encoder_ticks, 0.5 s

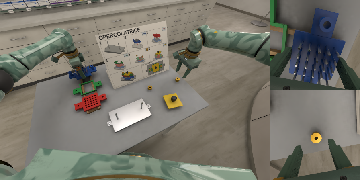R joints 101 30 -110 68 -105 89 -111, 592 -235 78, -1 0 -100, 86 51 0, 52. L joints 77 46 -71 68 110 -108 -6, 571 379 56, 0 0 -100, 87 50 0, 87. Torso joints 331. Base. Camera 142 7 497, 58 5 -81, 8 -100 0
3199,2391,791,2817,852,3056,781,52,2924,2574,1245,2819,3300,820,1978,87,331,0,0,2048

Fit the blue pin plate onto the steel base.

3199,2391,791,2818,852,3056,781,52,3031,2667,1212,3058,3470,675,2211,76,331,0,0,2048
